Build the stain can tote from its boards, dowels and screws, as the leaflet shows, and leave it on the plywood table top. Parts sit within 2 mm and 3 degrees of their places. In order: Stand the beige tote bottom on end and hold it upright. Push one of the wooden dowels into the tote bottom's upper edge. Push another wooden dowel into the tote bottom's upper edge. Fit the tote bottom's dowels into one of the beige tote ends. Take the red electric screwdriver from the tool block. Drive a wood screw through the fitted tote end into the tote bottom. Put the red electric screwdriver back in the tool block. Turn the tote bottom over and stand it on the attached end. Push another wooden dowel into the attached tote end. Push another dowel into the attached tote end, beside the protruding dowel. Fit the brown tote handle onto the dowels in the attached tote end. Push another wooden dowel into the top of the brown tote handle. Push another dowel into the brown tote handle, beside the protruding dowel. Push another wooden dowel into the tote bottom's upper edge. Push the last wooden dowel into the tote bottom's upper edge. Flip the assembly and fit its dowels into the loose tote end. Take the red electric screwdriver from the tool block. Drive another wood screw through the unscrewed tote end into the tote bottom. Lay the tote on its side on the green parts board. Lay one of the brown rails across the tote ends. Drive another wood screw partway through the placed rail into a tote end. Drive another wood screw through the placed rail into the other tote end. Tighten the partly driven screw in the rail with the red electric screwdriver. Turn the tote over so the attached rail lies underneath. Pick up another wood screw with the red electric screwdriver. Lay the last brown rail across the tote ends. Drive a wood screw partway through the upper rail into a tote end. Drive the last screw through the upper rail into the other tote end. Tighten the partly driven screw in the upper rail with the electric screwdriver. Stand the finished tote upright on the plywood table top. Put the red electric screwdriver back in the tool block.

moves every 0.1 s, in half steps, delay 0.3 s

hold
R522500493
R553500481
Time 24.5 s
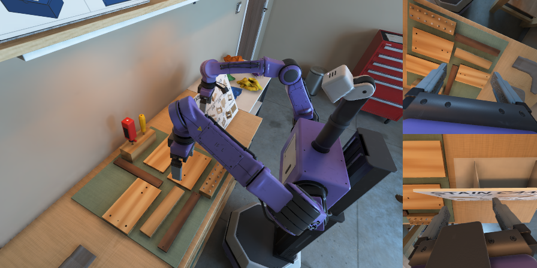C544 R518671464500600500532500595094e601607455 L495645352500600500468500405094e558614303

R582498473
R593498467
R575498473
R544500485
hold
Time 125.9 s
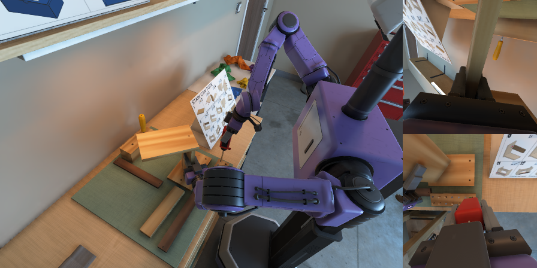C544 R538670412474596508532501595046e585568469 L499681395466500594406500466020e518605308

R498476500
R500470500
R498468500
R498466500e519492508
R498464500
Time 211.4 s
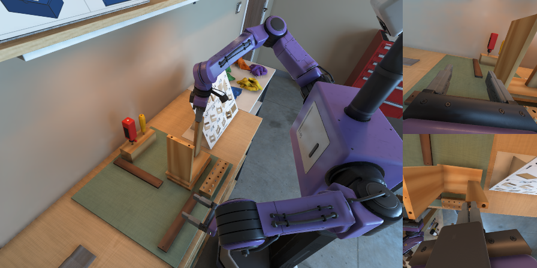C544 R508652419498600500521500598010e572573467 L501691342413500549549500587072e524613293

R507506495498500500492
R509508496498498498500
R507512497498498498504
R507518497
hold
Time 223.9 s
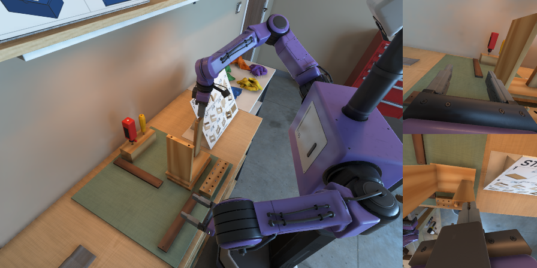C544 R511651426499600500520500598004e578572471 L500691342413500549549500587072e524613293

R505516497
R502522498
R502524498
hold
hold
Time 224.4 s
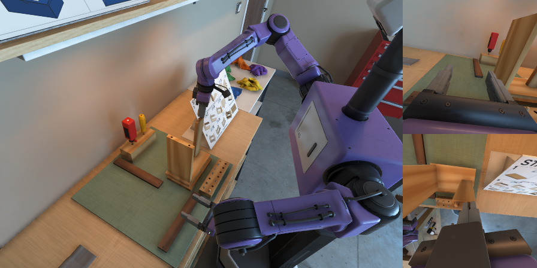C544 R511651426498600500520500598004e578572471 L500691342413500549549500587072e524613293

hold
R500530500
R500536500
hold
hold
hold
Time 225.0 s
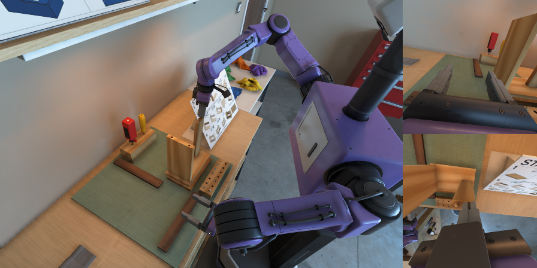C544 R511651426498600500520500598004e578572471 L501691342413500549549500587072e524613293

R498540502
R498544502
R498546502
hold
R491504502500500498500
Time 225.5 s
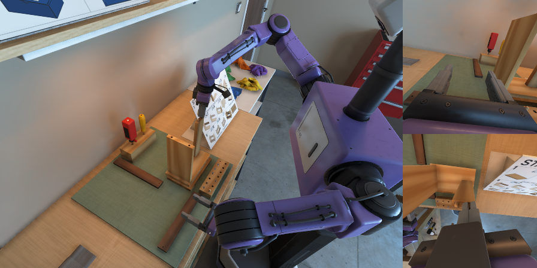C544 R511652426498600500520500598004e577572471 L501691342413500549549500587072e524613293

hold
hold
hold
hold
R507506495498500500500
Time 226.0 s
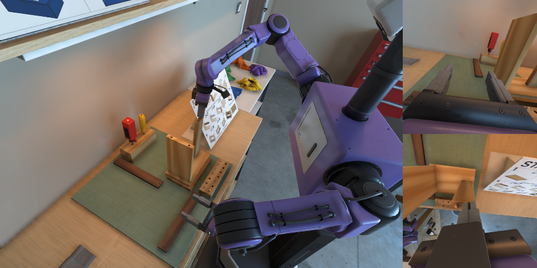C544 R510652426499600501520499598004e577572471 L500691342413500549549500587072e524613293

R511510496
R509514496
R509520498498502498500 L500502500
R507520497
hold
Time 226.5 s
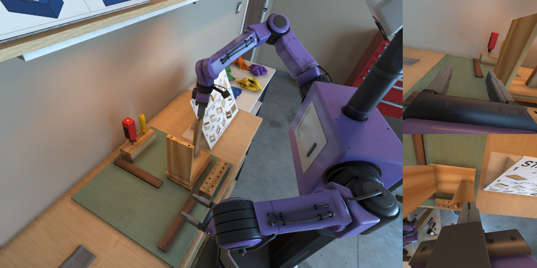C544 R511652426498600500520500598004e578571471 L500691342413500549549500587072e524613293

hold
hold
R507512497499500496516
R510500494
R512474484e508490500
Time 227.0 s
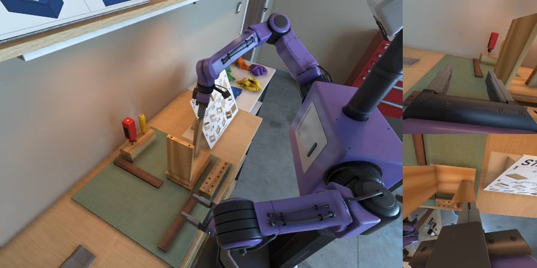C544 R511652426497600500521500598004e578571471 L500691342413500549549500587072e524613293

R521460470e509482496
R535488444e499486487
R543526425
R545566414
R540582412
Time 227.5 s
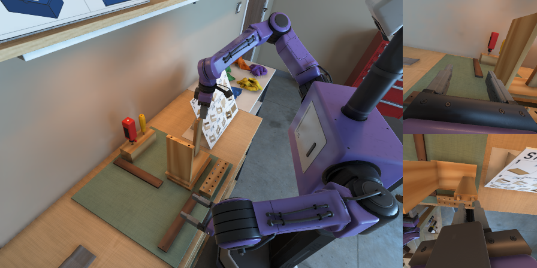C544 R514649422499600500521500598020e579570471 L500691342413500549549500587072e524613293

R531592415e443516453
R524596417e438526448
R517598420e433536440
R511600421e433540432
R503602421e434548428
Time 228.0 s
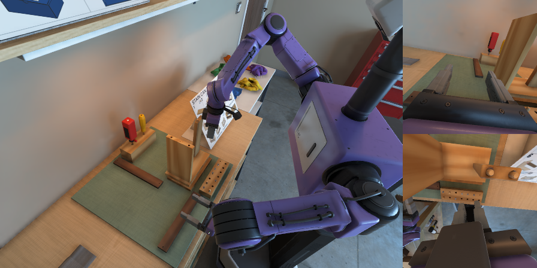C544 R522664404499600500521500598020e572569463 L500691342413500549549500587072e524613293

R496604423e437556423
R493608427e443564424
R492608435e451570426
R492606453e460572438
R494596472e472564457
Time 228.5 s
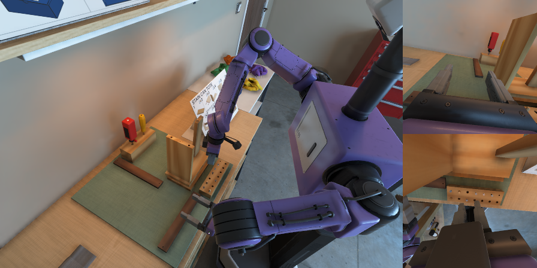C544 R524686387500600500521500598020e557578448 L500691342413500549549500587072e524613293

R496566489
hold
hold
hold
hold
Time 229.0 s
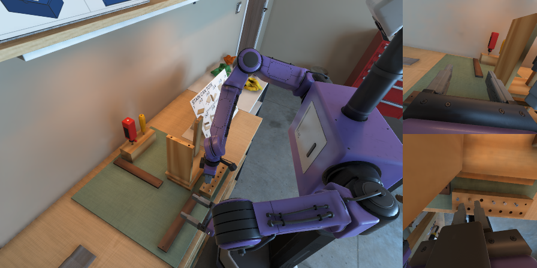C544 R523705379500600500521500598020e549593435 L500691342413500549549500587072e524613293

R498514502
R496526501
R498536502
R498532502
R500522500
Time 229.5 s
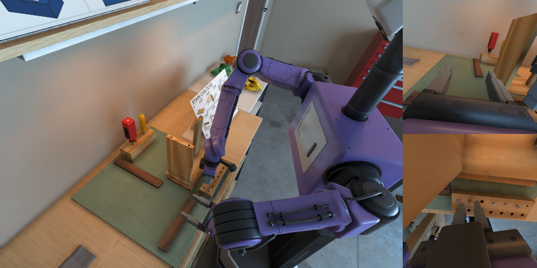C544 R523707379499600500521500598020e549593435 L500691342413500549549500587072e524613293

hold
hold
hold
R500500500500500500480
hold
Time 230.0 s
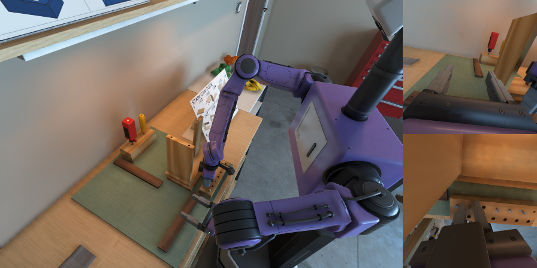C544 R522712380499600500521500598020e548597433 L500691342413500549549500587072e524613293

hold
hold
hold
hold
hold
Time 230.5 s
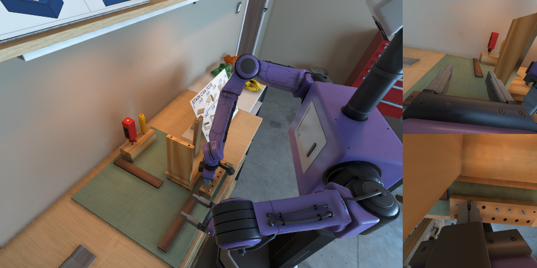C544 R522712380499600500521500598006e548597433 L500691342413500549549500587072e524613293

hold
R500476500e504486511
R500448500e508468518
R498416500e515448526
R498398500502500498500e520436521
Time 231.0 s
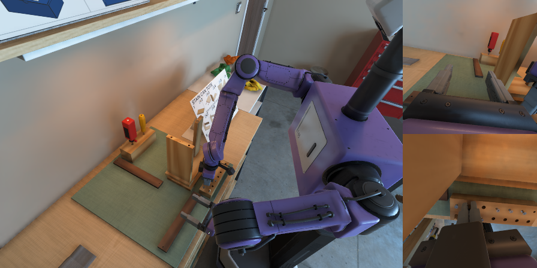C544 R522712380499600500521500598006e548597433 L500691342413500549549500587072e524613293

R495384497e524432522
R491376496e525434516
R487372493503498497500e527436516
R481374494e528442512
R474374496e527448510
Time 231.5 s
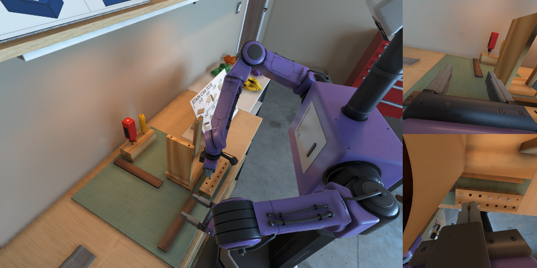C544 R521692379499600500521500598006e551587438 L500691342413500549549500587072e524613293

R466376499e525456509
R454380504e521464507
R445386509500500500500e518472502
R433392514e513480499
R426402519498502502500e505490495
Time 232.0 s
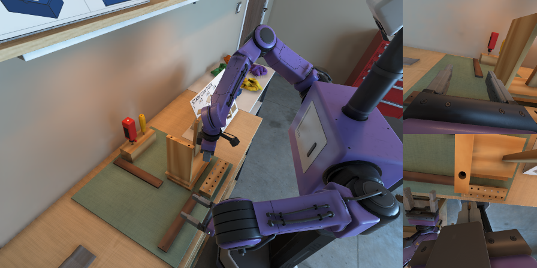C544 R516665379500600501520499598006e557574441 L500691342413500549549500587072e524613293

R430430520e497500493
R442464520498500502500
R464488513
R482498506
hold
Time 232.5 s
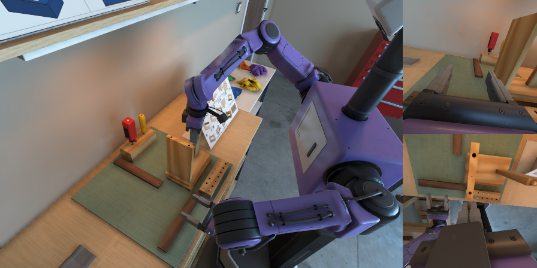C544 R502644382500600500521500598006e559570441 L500691342413500549549500587072e524613293

hold
hold
hold
R500508500
R502518500
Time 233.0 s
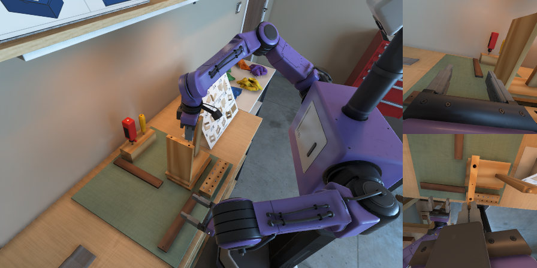C544 R499644383499600500520500598006e558571440 L500691342413500549549500587072e524613293

R504526501
R504526501
R502524502
R500520502
R500518502
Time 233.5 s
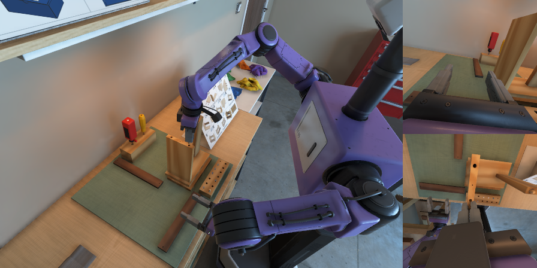C544 R499647383499600500520500598006e558572440 L500691342413500549549500587072e524613293

R500514500
R500512500
R498512500
R498512500500500500500
hold
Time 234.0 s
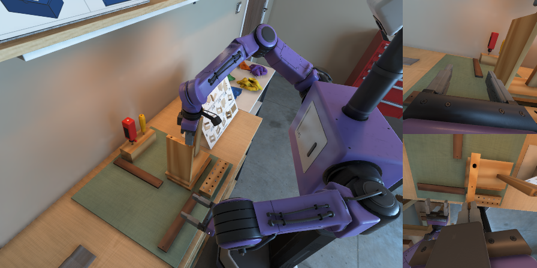C544 R499650383499600500520501598006e557573440 L500691342413500549549500587072e524613293

hold
hold
R498508500500500500510
R500508500
hold
hold
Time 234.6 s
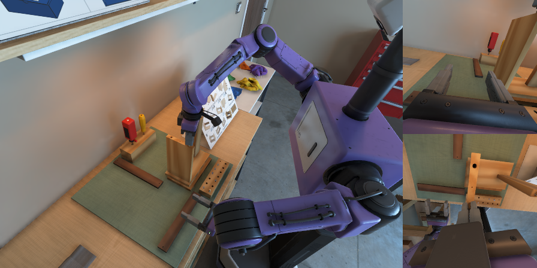C544 R499651383499600500520501598009e557573440 L500691342413500549549500587072e524613293

R502492500
R502484500
R500476500e503496503
R498472500
R500476500
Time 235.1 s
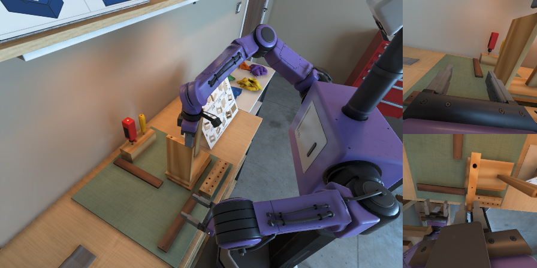C544 R499651383499600500520501598016e557574440 L500691342413500549549500587072e524613293

hold
hold
R500500500
hold
hold
